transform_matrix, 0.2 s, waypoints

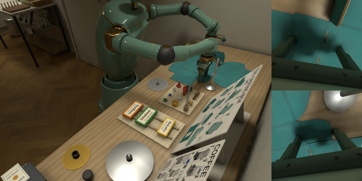R 641 -81 16, 2 4 -100, -30 -95 -4, 86. L 641 202 15, 0 0 -100, -29 -96 0, 110. Base. Camera 625 -1056 666, -32 70 -63, 93 37 -6
right matrix: 0.955 -0.295 0.016 0.641 -0.296 -0.955 0.038 -0.081 0.004 -0.041 -0.999 0.016; gripper: 0.086
left matrix: 0.956 -0.293 -0.002 0.641 -0.293 -0.956 0.001 0.202 -0.002 -0.001 -1.000 0.015; gripper: 0.110
base: 0.000 0.000 0.000

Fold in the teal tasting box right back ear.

right matrix: 0.955 -0.295 0.016 0.642 -0.295 -0.955 0.038 -0.081 0.004 -0.041 -0.999 0.012
left matrix: 0.956 -0.294 -0.006 0.640 -0.294 -0.956 0.007 0.202 -0.008 -0.005 -1.000 0.006
